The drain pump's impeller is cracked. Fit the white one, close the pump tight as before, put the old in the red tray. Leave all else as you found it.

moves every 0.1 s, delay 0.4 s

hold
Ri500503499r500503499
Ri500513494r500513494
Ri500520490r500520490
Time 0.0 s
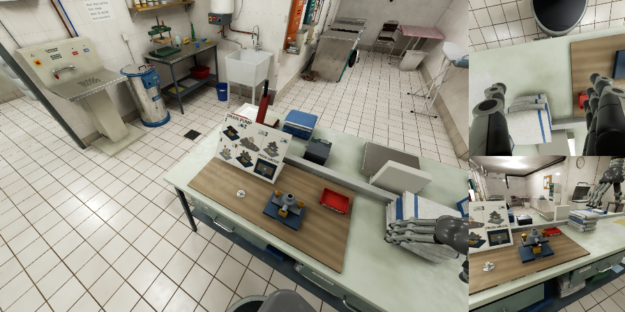C546 R647648290500600500428500569152t500408676i530590678m500590678r470590678e571530250

Ri500528483r500528483
Ri500522485r500522485
Ri500512491r500512491
Ri500506494r500506494
hold
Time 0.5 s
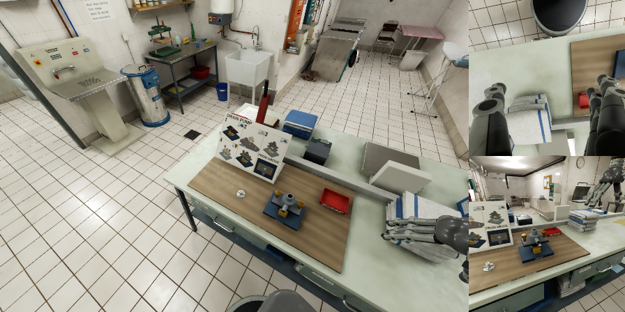C546 R647648290500600500428500569152t500408676i530605671m500590678r470605671e571530250

Rt500501500m500499500
R495500504500505500500t500509500m500491500
R488500510500512500500t500512500m500488500
R479500518500516500500t500511500m500489500
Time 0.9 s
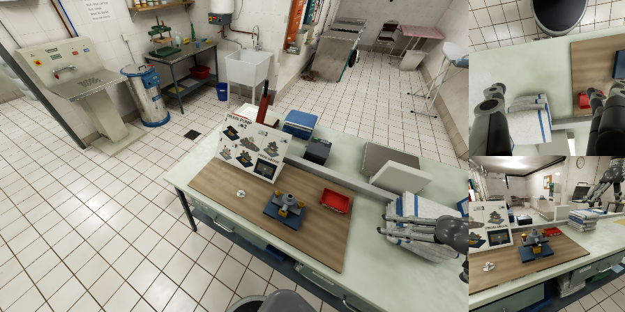C546 R647648290500600500428500569152t500407676i530621660m500590678r470621660e571530250

R470500526500518500500t500509499m500490499
R465500531500518500500t500508499m500490499
R462501532500517500500t500507499m500489499
R462503532500517500500t500506500m500488500
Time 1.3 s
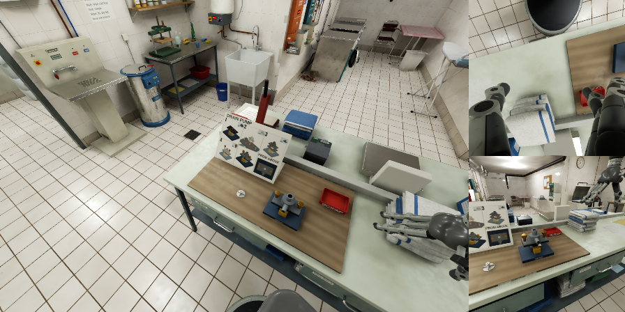C546 R641648294500600500439500579137t500418676i530619662m500578679r470619662e568530250

R462505532500517501500t500507500m500487500
R462506532500518501500t500508500m500487500
R462508533501518500500t500509500m500487500
R462509533501517500500t500509500m500488500
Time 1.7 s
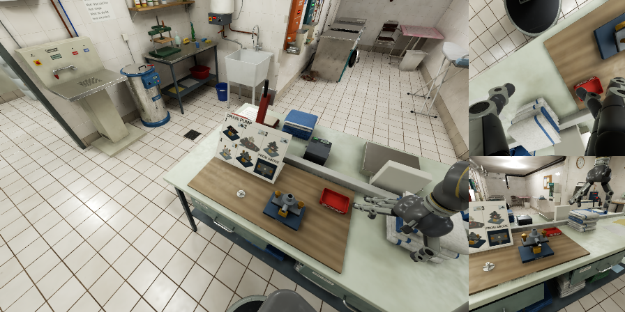C546 R628649307501600500460501592118t500426676i530619662m500567678r470619662e564529251

R463511531500517501500t500509500m500488500
R464513531500517501500t500509500m500488500e487507520
R464515532501517500500t500510500m500488500
R464517531501518500500t500510500m500488500
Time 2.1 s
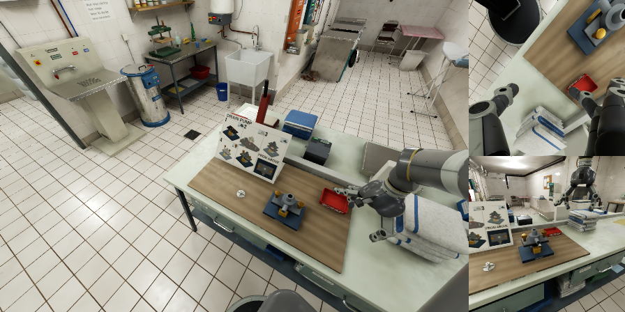C546 R611652321501600500487500599094t500434676i530619662m500552678r470619662e560530255

R464519530501518500500t500510500m500488500
R467520528501517500500t500511500m500495500
R468521527501517500500t500512500m500495500
R474518522501517500500t500512500m500497500
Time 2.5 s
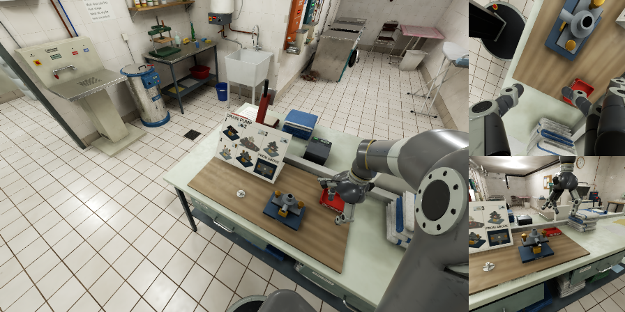C546 R595658335500600499514501599070t500444676i530619662m500537678r470619662e554533264

R482514516501517500500t500512500
R491508508501513500500t500512500
R497503502t500504499i500505495m500493499
Rt500516495i500502498m500474491r500502498
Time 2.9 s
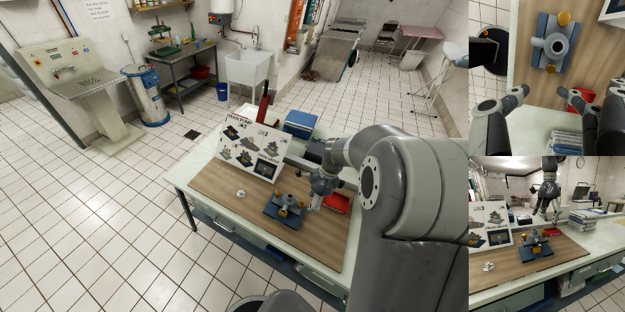C546 R580667347500600499540501592050t500456676i530619662m500529678r470619662e548538274

Rt500504499i500505495m500497499r500505495
Rt500499501m500507502r500506495
R500504500t500496502m500513504
R501511499t500500501i500507494m500508502r500504497
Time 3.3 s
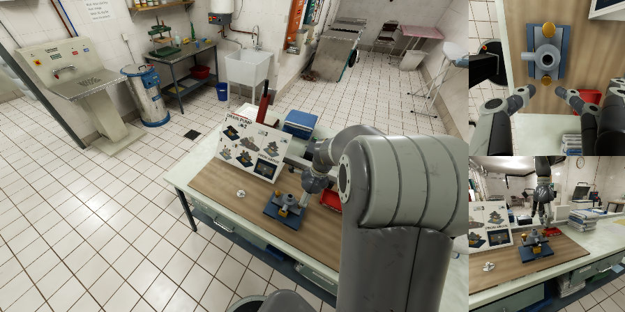C546 R576670351501600500553500585028t500468675i530619662m500519676r470619662e545541279

R501519499m500503501r500503497
R500524499i500503497
R500522500i500502498e499509513
R501517499e499508510
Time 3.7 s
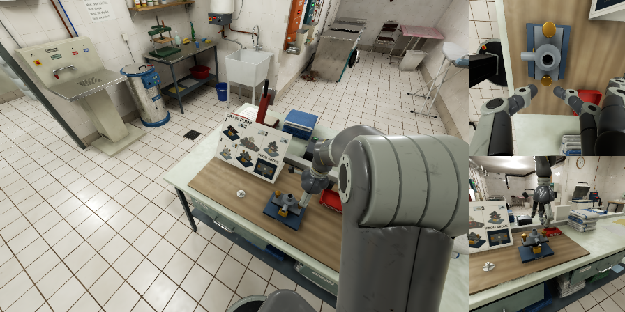C546 R577671351501600500553500585031t500469675i530619662m500524677r470623659e545541279

R498510496i500502498e499503504
R495505491e498498497
R489501493e495496495
R481500498e492498497
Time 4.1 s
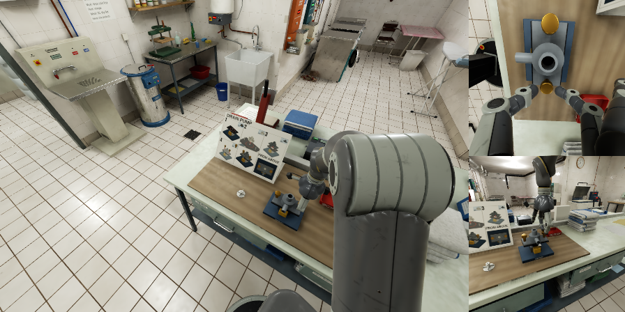C546 R577681350500600500553500585031t500471675i530623658m500526678r470625657e545545284

R487501512m500494499e495505506
R505501526m500490498e502514517
R518500521m500495499e508512514
R520500500m500499500e510502502
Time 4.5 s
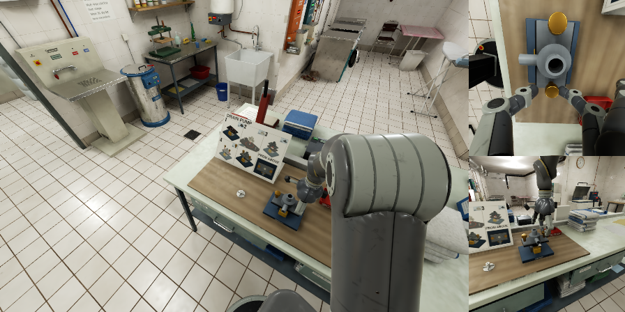C546 R574683349501600501553499585038t500472675i530624657m500533679r470625657e544545284

R521499488t500502500m500501500e510496496
R528500488501499500500e512497498
R516500485t500508499
R494500473t500509499
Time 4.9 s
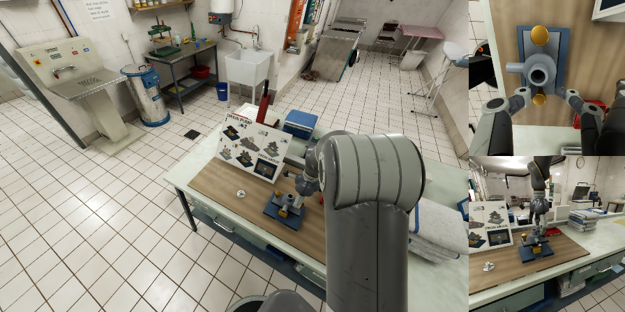C546 R575683355500600499553501585033t500469676i530625657m500525678r470625657e544548288

R478499476t500504499
R479498497t500501500
R482500512t500499500
R475501513m500493498
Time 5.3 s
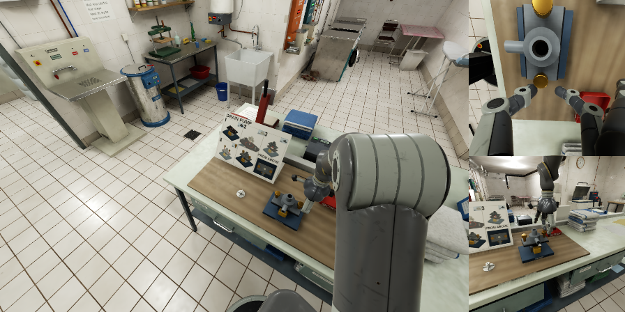C546 R581683348499600500553500585032t500471676i530625657m500526678r470625657e547547286

R483500516m500490498
R506499529t500499500m500488498
R523500525
R522502503m500500501
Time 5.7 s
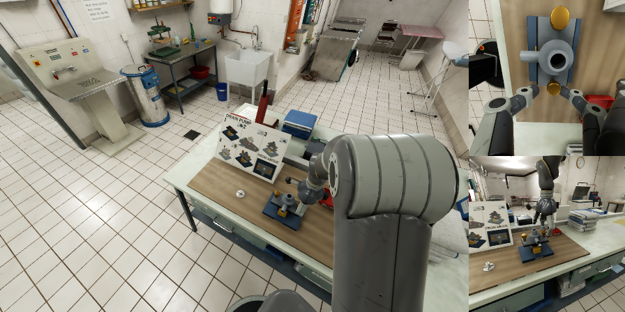C546 R573683347500600501553500585038t500473676i530625657m500534679r470625657e544544283

R521500489m500502500
R529500487t500506499
R520501483t500509498m500502500
R495500471t500511498
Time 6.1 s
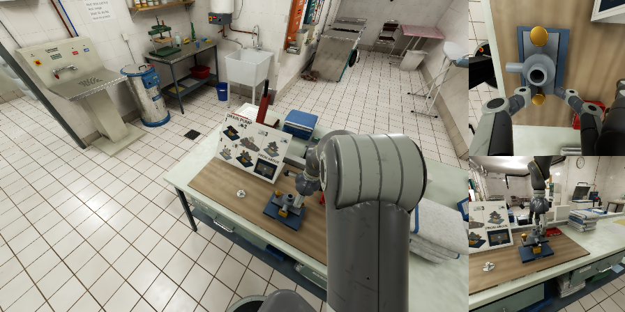C546 R575683356499600499553501585033t500467677i530625657m500523678r470625657e545549288

R476499475t500505499
R477498497t500501500
R481501511t500499501
R474502513m500494499
